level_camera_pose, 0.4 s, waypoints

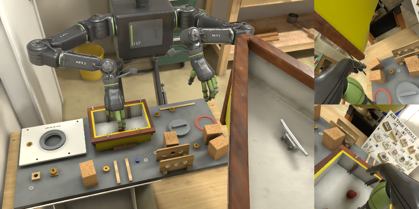R -153 969 910, 0 100 0, 24 0 -97, 96, tips 15 -12 123, 24 105 124, 6 106 125, -10 40 66, -21 39 60. L 179 842 942, 0 100 -1, -54 1 84, 96, tips 15 12 123, 21 -106 124, 4 -106 125, -13 -107 122, -28 -104 102. Base. Camera 1095, 1 70 71, 100 -1 0
R462742478500600500524500403096t500500500i500500500m500500500r500500500l500500500 L545711486500600499446501584096t500500500i500500500m500500500r500500500l500500500 B500500500

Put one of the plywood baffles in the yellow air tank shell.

R475737461500600500524500403063t500522502i500480501m500479500l500500499 L545711485
